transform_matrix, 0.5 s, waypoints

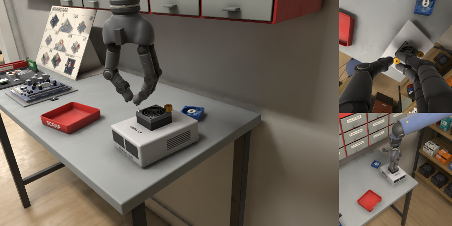R 634 -524 898, 1 1 -100, 11 -99 -1, 5, tips 0 -16 177, 15 12 178, -15 11 178. Base. Camera 96 -845 1140, 83 36 -43, 38 -92 -5
matrix: 0.994 0.109 0.014 0.634 0.109 -0.994 0.009 -0.524 0.015 -0.007 -1.000 0.898; gripper: 0.005; thumb: 0.000 -0.016 0.177; index: 0.015 0.012 0.178; middle: -0.015 0.011 0.178
base: 0.000 0.000 0.000

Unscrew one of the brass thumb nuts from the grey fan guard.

matrix: 0.657 -0.754 0.009 0.626 -0.754 -0.657 0.006 -0.519 0.001 -0.011 -1.000 0.897; gripper: 0.000; thumb: 0.000 -0.011 0.175; index: 0.015 0.007 0.177; middle: -0.015 0.007 0.176
